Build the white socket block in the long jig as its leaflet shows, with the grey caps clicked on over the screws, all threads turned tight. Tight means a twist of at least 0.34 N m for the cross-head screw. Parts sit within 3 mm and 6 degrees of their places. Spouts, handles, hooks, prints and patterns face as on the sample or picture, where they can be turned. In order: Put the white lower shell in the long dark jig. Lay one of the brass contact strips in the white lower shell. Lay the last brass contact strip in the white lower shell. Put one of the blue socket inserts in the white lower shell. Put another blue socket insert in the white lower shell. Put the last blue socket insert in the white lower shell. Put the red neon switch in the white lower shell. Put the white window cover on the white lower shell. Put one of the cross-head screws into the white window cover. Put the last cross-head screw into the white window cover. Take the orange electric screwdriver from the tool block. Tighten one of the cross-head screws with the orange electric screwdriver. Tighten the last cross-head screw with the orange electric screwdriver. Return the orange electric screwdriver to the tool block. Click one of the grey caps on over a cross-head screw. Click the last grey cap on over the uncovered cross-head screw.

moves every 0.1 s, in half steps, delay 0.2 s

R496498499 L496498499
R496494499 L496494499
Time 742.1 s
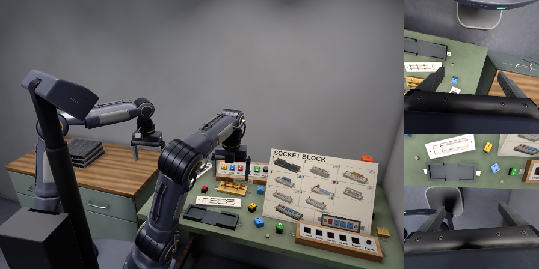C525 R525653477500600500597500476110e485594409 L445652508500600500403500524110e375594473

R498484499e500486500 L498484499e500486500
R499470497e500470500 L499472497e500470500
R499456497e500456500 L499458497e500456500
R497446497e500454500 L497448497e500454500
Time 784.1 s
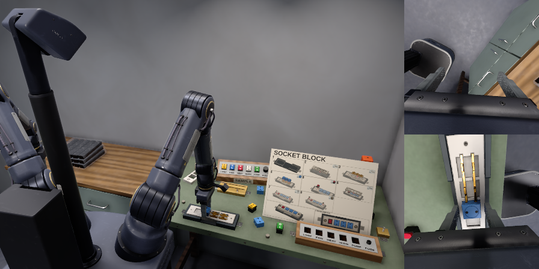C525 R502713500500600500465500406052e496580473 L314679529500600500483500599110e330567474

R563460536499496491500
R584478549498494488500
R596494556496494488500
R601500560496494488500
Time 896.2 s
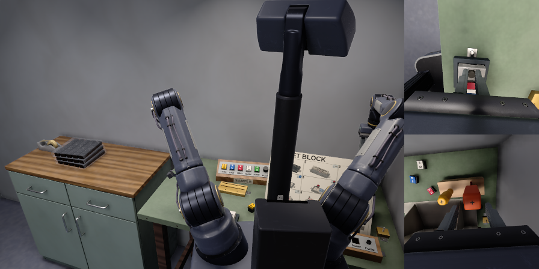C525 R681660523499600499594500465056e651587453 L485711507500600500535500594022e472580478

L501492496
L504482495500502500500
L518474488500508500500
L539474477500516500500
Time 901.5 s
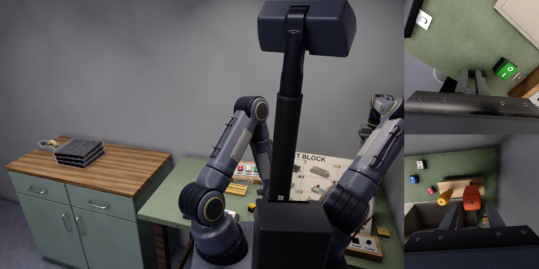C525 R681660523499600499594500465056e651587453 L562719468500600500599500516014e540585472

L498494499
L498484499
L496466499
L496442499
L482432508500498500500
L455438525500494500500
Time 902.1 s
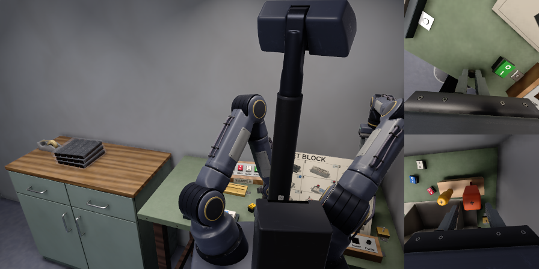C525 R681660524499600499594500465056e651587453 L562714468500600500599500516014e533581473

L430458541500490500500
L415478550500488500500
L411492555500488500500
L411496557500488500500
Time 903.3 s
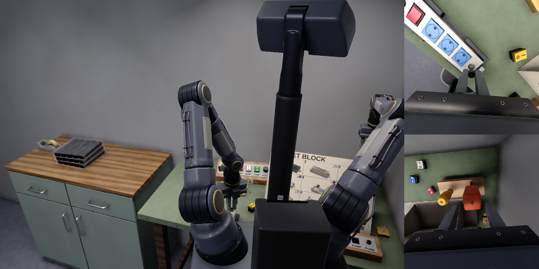C525 R681660523499600499594500465056e651587453 L528702490500600500594500533014e494574477

hold
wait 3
L500512500
L500524500
L500532500e530518521
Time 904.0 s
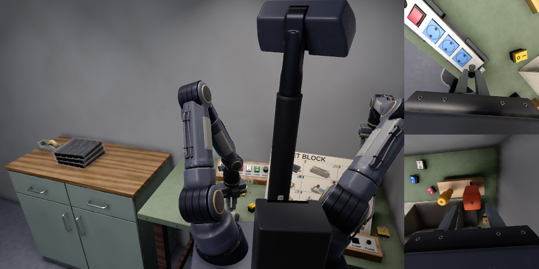C525 R681660523499600499594500465056e651587453 L528703490500600500594500533014e495574477

L499532497e533518520
L499530497e529518518
L498528499e525518519
L498524499e522518515
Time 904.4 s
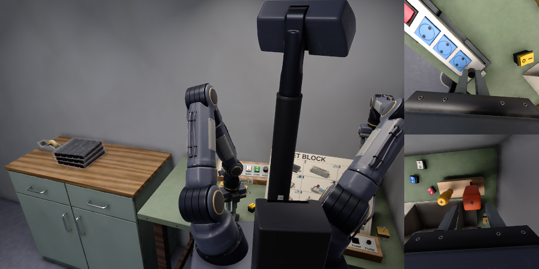C525 R681660523499600499594500465056e651587453 L528710490500600500594500533014e501578481

L498526499e524518516
L498528499e522520515
L498528499498500499500e522520515
hold
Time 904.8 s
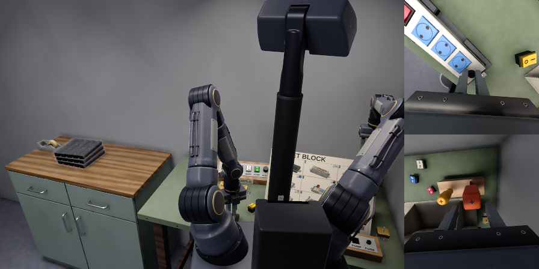C525 R681660523499600499594500465056e651587453 L528710490500600501595500533014e502578482

L498526499
L498516499
L498506499
L498502499
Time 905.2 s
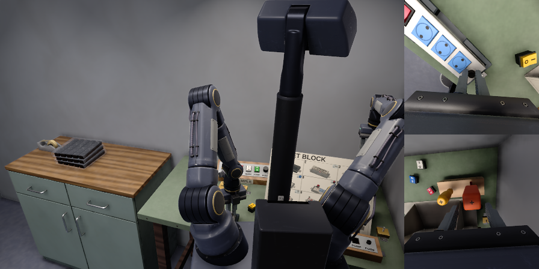C525 R681660523499600499594500465056e651587453 L528710490500600500595500533014e501578482

hold
hold
hold
hold
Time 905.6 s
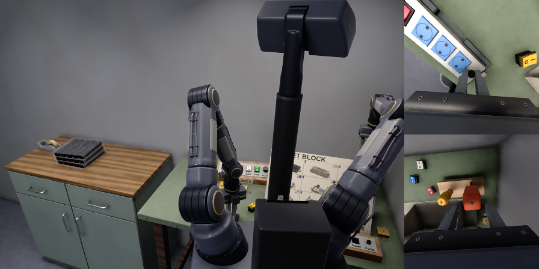C525 R681660523499600499594500465056e651587453 L528710490500600500595500533014e501578482

L498502499500500500540
L498502499500500500540
L498502499501500498540
L498502499501500498540
L498502499500500500540
L494504498499500502531
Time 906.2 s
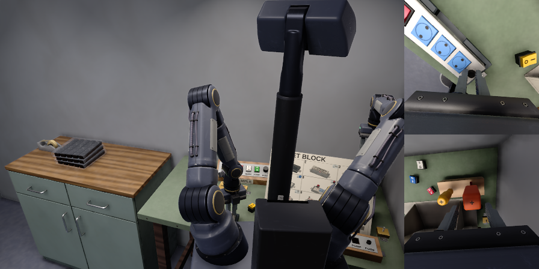C525 R681660523499600499594500465056e651587453 L528710490501600500595499533029e501578482

hold
hold
L493496497
L494488498
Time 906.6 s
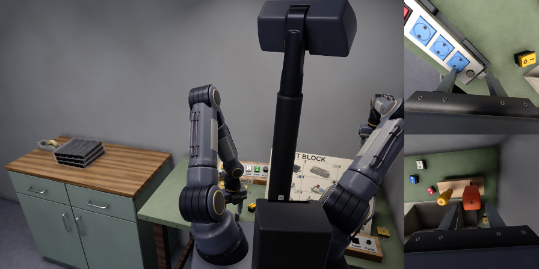C525 R681660523499600499594500465056e651587453 L528710490500600500595500532060e502578482

L496468499501500498500
L498444499
L498420499
L499408497
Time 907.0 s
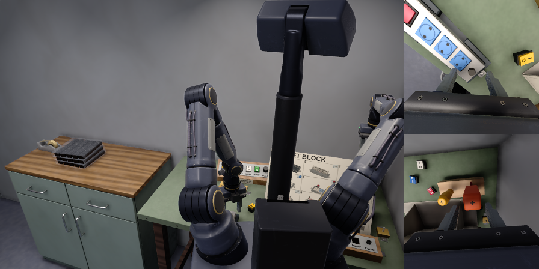C525 R681660524499600499594500465056e651587453 L528704490500600500595500533060e496575478

L499406497
L499412497
L498432499
L498456499
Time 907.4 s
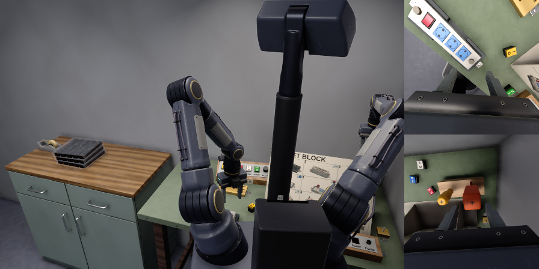C525 R681660523499600499594500465056e651587453 L528686490500600500595500533060e484567465

L498474499
hold
hold
hold
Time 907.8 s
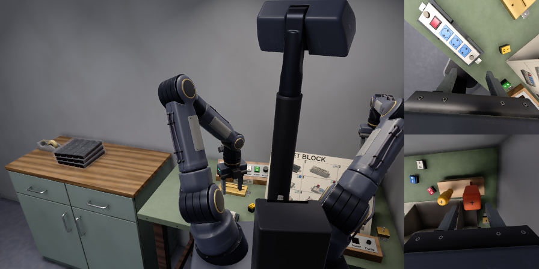C525 R681660523499600499594500465056e651587453 L528679490500600500595500533060e481565460

hold
hold
hold
hold
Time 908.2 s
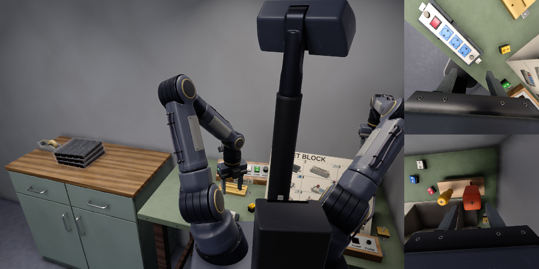C525 R681660523499600499594500465056e651587453 L528679490500600500595500533060e481565460

hold
hold
hold
hold
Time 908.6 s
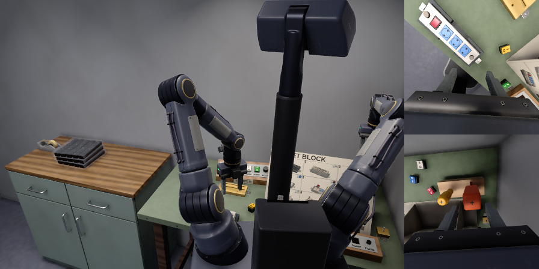C525 R681660523499600499594500465056e651587453 L528679490500600500595500533060e481565460

done
